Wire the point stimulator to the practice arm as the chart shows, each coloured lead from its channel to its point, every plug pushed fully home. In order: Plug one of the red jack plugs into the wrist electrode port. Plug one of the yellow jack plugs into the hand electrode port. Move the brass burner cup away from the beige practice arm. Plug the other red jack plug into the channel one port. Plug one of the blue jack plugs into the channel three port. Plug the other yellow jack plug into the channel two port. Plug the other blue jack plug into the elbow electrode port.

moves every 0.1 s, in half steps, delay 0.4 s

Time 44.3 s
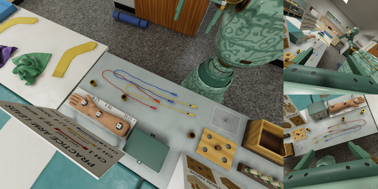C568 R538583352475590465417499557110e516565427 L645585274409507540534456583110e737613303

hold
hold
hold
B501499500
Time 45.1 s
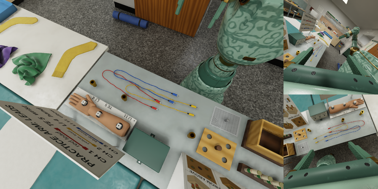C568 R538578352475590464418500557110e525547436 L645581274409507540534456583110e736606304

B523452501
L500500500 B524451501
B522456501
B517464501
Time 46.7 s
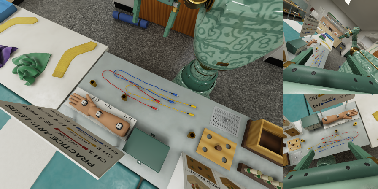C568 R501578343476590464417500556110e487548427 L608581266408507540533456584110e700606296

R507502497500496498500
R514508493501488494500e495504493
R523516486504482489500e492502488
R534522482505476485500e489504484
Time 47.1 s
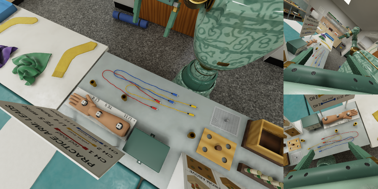C568 R501578343476590464417500556110e487547427 L609581266408507540533456584110e700606296

R546526477504468480500e486508479
R556528475501464474500e485510474
R567530473500460467500e481514472
R577528471497456463500e478518467
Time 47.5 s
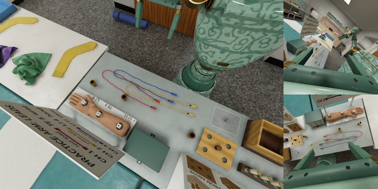C568 R505581341484592464412504548110e486548426 L609581266408507540533456584110e700606296

R588522471495456456500e477524465
R594514470490458449500e477528465
R595504466485464442500e475538464
R593492462481472435500e477542463
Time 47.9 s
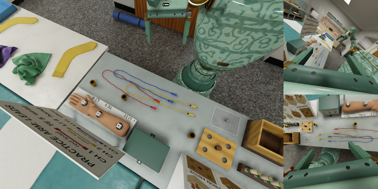C568 R518587335513593465405522522110e483550421 L609581266408507540533456584110e700606296

R583480453477482430500e479546463
R566472444475494430500e480550465
R544472433475510430500e484558470
R518478420481526431500e485568474
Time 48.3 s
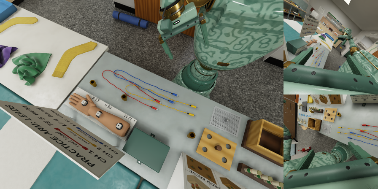C568 R537590328555576467418556492110e478555412 L609581266408507540533456584110e700606296

R488496410488540438500e488568479
R458520404497554446500
R436540403507564455500
R418552412518568461500
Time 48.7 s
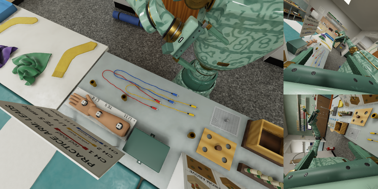C568 R549586315584534457454586479110e474566405 L609581266408507540533456584110e700606296

R405554424528568465500
R398552441533566468500
R398550457537560467500e511552508
R405558477543554468500e512550511
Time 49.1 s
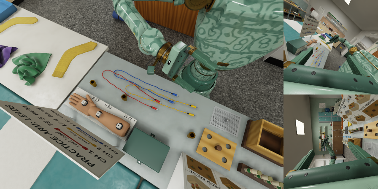C568 R538591295567505426483598491110e472580402 L609581266408507540533456584110e700606296

R415574495549548469500e512546513
R432584515553540470500e514544513
R449588532555532470500e515542515
R468588549555524470500e517542518
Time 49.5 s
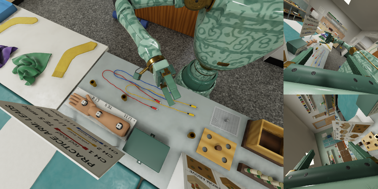C568 R517603284530515406510598519110e474592403 L609581266408507540533456584110e700606296

R484584560555514470500e517538518
R499576567553506472500e515530517
R512564572548500473500e515524517
R521552576544496474500e517524518
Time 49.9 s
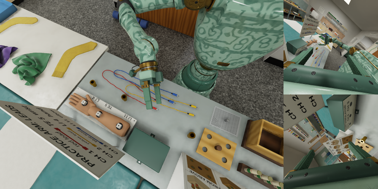C568 R504621289512546412539579547110e476601406 L609581266408507540533456584110e700605297

R526538575540490475500e515522515
R528528573535486477500e513518515
R529518569531484478500e511514515
R528512565527484479500e511512515
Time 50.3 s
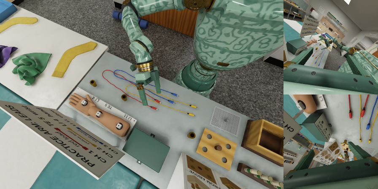C568 R505637303522571433555548569110e480608410 L609581266408507540533456584110e700606296

R525504558520484482500e511512515
R522500553516484483500e512510513
R520498545513486484500e508508510
R515496538511488488500e507506507
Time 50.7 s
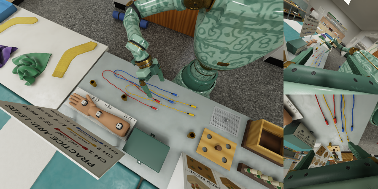C568 R511642319541579454553520582110e484613414 L609581266408507540533456584110e700606296

R512496529506490491500e505502507
R510496520504492493500e503502505
R505496513503494495500e502502500
R501498506e500502498
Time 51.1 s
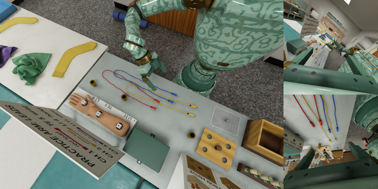C568 R516642329555577468546505589110e487615418 L609581266408507540533456584110e700606296

hold
hold
hold
hold
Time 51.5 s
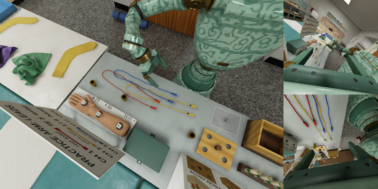C568 R517641333560575473541500591110e488616419 L609581266408507540533456584110e700606296

R496506491500500500460
R489514475500500500460
R479518451500500500460
R470520429500500500460e479500434
R462524415e482506417
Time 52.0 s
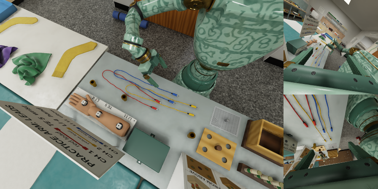C568 R517642333560575473541500591110e488616419 L609581266408507540533456584110e700606296

R461530410e493518413
R468554426498500502500e513536427
R480578447e529550447
R495588466e535552466
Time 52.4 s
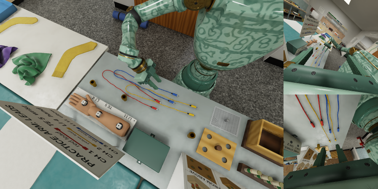C568 R512646321560575474541499591032e484616409 L609581266408507540533456584110e700606296

R504582480e535546478
R508564489e529536489
R507542495e522524494
R504520499
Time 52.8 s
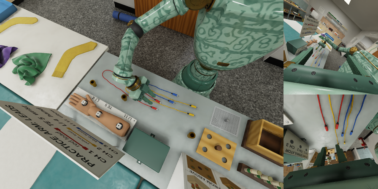C568 R506659307560575474541499591032e486623394 L609581266408507540533456584110e700606296

R502506500
hold
hold
hold
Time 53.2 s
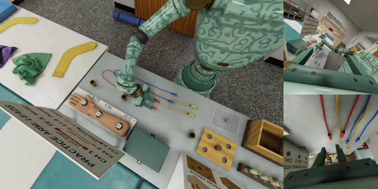C568 R507671305560575473541500591032e492630390 L609581266408507540533456584110e700606296

hold
hold
R500498502
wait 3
R502510500
R504524499
R508534500500502500500
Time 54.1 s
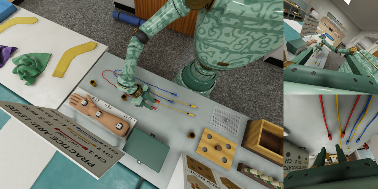C568 R507672305560576473541500591032e492631390 L609581266408507540533456584110e700606296

R508538500
R506534501
R506528501
R504516501
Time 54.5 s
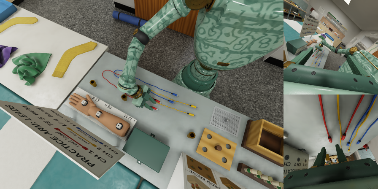C568 R507675305560575473541500591032e493632390 L609581266408507540533456584110e700606296

hold
hold
R500498500500500500468
hold
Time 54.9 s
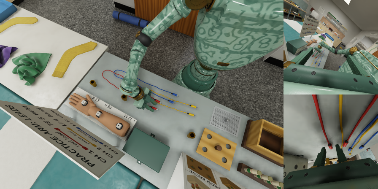C568 R509682305560575473542500591032e496635390 L609581266408507540533456584110e700606296

hold
hold
hold
hold
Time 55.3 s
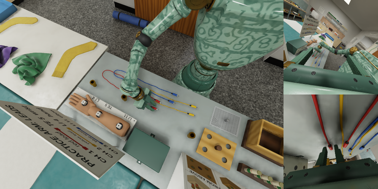C568 R509682305560576473542500591011e497635390 L609581266408507540533456584110e700606296

R499486506
R499470514500500502500
R503456537501498504500
R510448561503496505500
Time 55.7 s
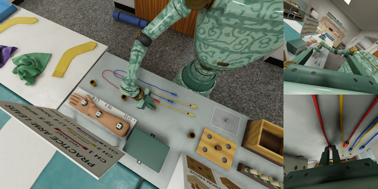C568 R509682305560576473542500591010e497635389 L609581266408507540533456584110e700606296

R516446581503496507500e474460576
R520448594505494507500e481456586
R517446597504492509500
R510440594506490511500
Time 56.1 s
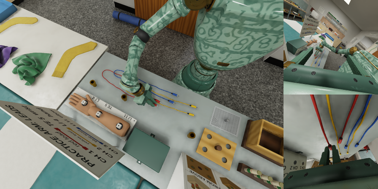C568 R509675311558577473541501591010e494632394 L609581266408507540533456584110e700606296

R497430583509488516500
R486420571510486520500e476430540
R471416553509484526500
R458418536508482530500
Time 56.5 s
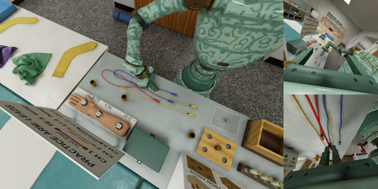C568 R513664330553582477538502593010e489622412 L609581266408507540533456584110e700606296

R452426517510482533500
R447434501510482533500
R445444491507482534500
R442452482505482534500
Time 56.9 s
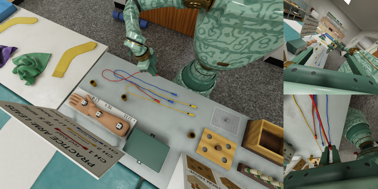C568 R509646343540591486528502596010e485608422 L609581266408507540533456584110e700606296

R444460476503482533500
R444464472501482535500
R448470467501482535500
R449474461499482535500
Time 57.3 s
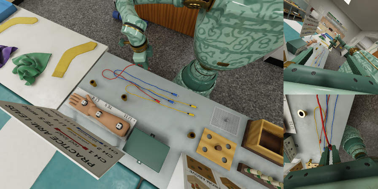C568 R497633342518598496514502599010e478594417 L609581266408507540533456584110e700606296

R449482457497482534500
R450488455495482534500
R450496453495482534500
R449502451495482534500
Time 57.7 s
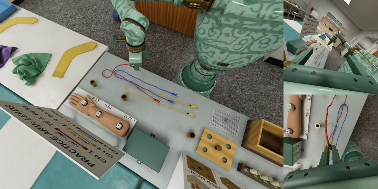C568 R484625335490600498498502600010e473581406 L609581266408507540533456584110e700606296

R448510447493482533500
R446518444491482533500
R444528444489482533500
R444536444489482533500
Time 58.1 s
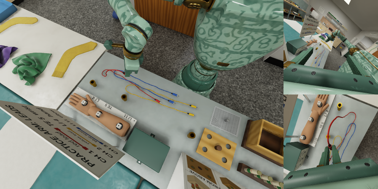C568 R475624326470595494486502599010e472575400 L609581266408507540533456584110e700606296

R446544446490484529500
R453550452491486523500
R461550461493488517500e504494462
R469548471493490513500e506488460
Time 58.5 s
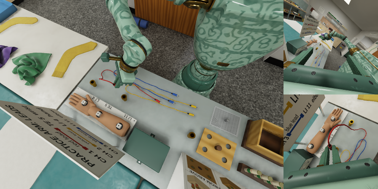C568 R462629314449585485473501596010e472570393 L609581266408507540533456584110e700606296

R474544476494492511500e506488460
R475544481496494509500e509492457
R477548483496496507500e510496453
R478548485497496505500e511500453
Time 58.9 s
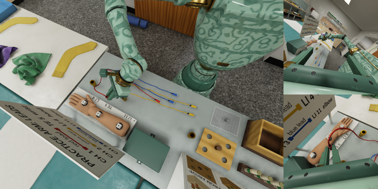C568 R453639304438574476464500593010e472568383 L609581266408507540533456584110e700606296

R486542491497496504500e513496458
R492534498497498504500e511498464
R498518502
R500506502500500500500
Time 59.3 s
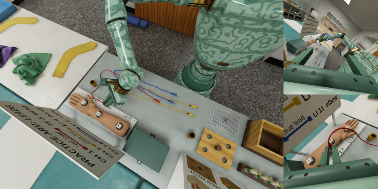C568 R447648299434569471460500592010e474566373 L609581266408507540533456584110e700605297

hold
hold
hold
R487502495
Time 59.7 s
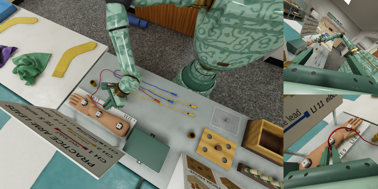C568 R445654298432567469459501591010e476566366 L609581266408507540533456584110e700606296

R474504489
R464506485
R462504484500500502500e509500477
R464506487e512498470
R470504488e511498474
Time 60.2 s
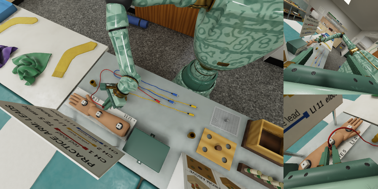C568 R443655297433567469459501591010e476566365 L609581266408507540533456584110e700606296

R481504492e505506485
R491506496
R496508499
R500510500
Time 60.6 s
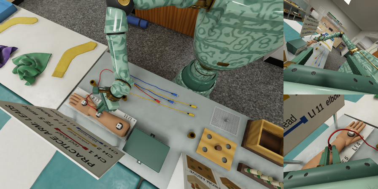C568 R436656294432566469459501591010e478566361 L609581266408507540533456584110e700606296

R500514502
R499516504
hold
R499508504
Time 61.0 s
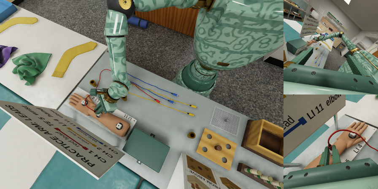C568 R434658292432566468459501591010e479568358 L609581266408507540533456584110e700606296

R499508504502500498500
hold
R499510504
R499516504
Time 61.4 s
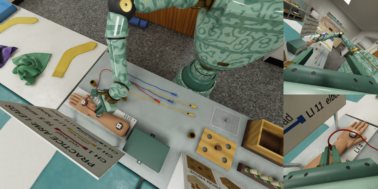C568 R434659292431565468458501591010e479569358 L609581266408507540533456584110e700606296

R499522504
R499530504e511506478
R499532506e515504468
R497524504
R497522505
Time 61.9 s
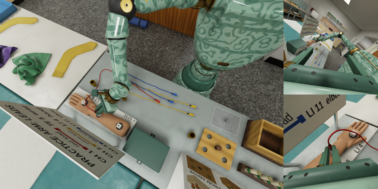C568 R434659292431565468458501591011e479569357 L609581266408507540533456584110e700606296

hold
hold
hold
R497508505
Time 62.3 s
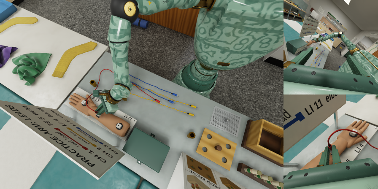C568 R434661292430564467458500591010e481569354 L609581266408507540533456584110e700606296

R497496504
R497494504
hold
hold
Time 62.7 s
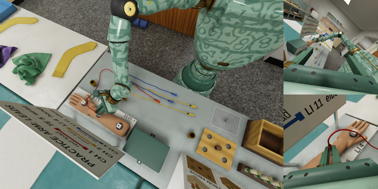C568 R434661292430564467458500591010e481569354 L609581266408507540533456584110e700606296

hold
R499494504500502502521
hold
hold
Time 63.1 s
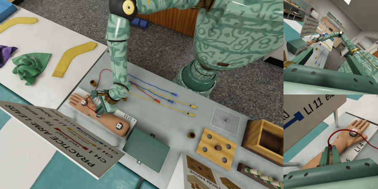C568 R434661292433567468458501591010e481567354 L609581266408507540533456584110e700606296

hold
R500500500
hold
hold
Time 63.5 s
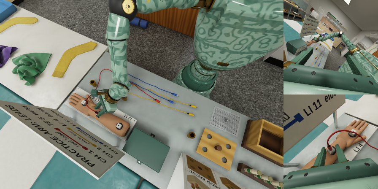C568 R433660293432566468459501591031e481567355 L609581266408507540533456584110e700606296

R509488504
R521476508
R535462519500500498500
R545456528504502493500
R556464538506508483500
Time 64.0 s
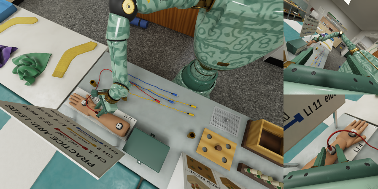C568 R433660293432566469459501591031e481567354 L609581266408507540533456584110e700606296

R560482547508514473500
R559496551510516469500
R557502550511516467500
R555502550511516467500e496482530
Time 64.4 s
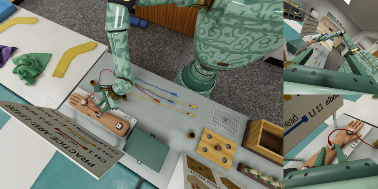C568 R440653296433568469459501591031e480560360 L609581266408507540533456584110e700606296

R555502550511516467500
R557504550509516467500
R558504548509516465500
R558504546507516465500
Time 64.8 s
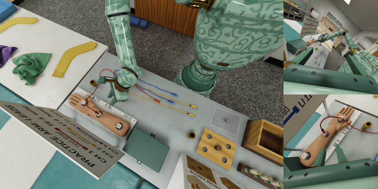C568 R453651306446582480469503595031e480552366 L609581266408507540533456584110e700606296

R558504546507516467500
R558506548505516466500
R558506546505516466500
R558506546503516464500
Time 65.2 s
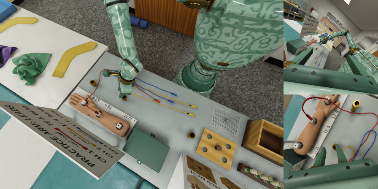C568 R465652317466594490481503598031e479549374 L609581266408507540533456584110e700606297

R558506546503516464500
R560508545501516465500
R561508543501516465500
R561508541499516465500
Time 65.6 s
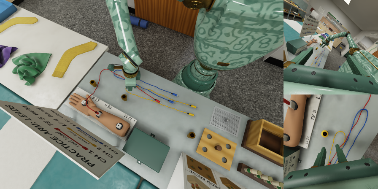C568 R477653326489599496494504600031e477550383 L609581266408507540533456584110e700606297

R560508539499514465500
R565508532498514467500
R569506524498516467500
R578504508498516467500
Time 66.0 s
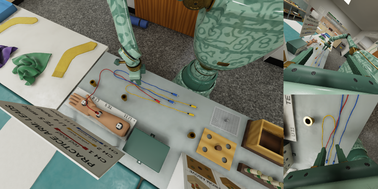C568 R490655336514599496507503600031e475555394 L609581266408507540533456584110e700606297

R584502488498514469500
R585502462497510475500
R582500439497506483500
R572500429496506489500e505684515
